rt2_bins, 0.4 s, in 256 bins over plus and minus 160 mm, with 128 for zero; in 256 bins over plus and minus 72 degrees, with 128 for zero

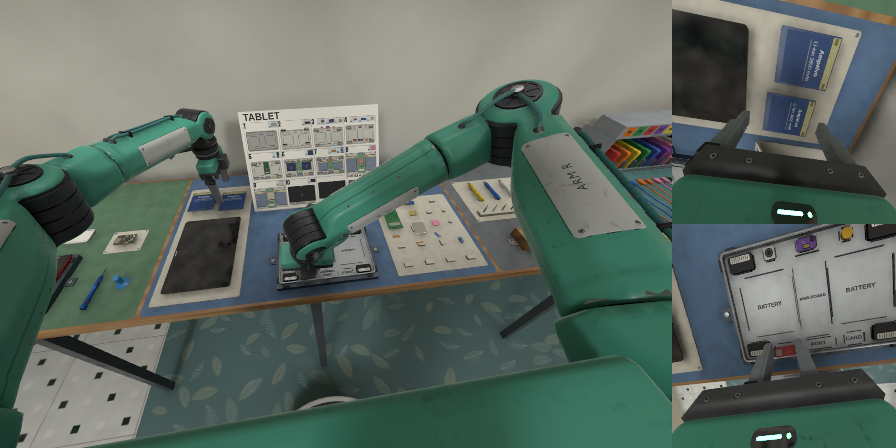R 478 13 34, 26 7 -96, 0 -100 -7, 32. L 796 259 64, -1 0 -100, 100 -1 -1, 98. Base. Camera 132 -11 574, 67 -10 -74, -14 -99 0

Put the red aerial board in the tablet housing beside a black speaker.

0 127 128 124 128 125 128 185 128 128 128 128 128 128 28 128 128 128
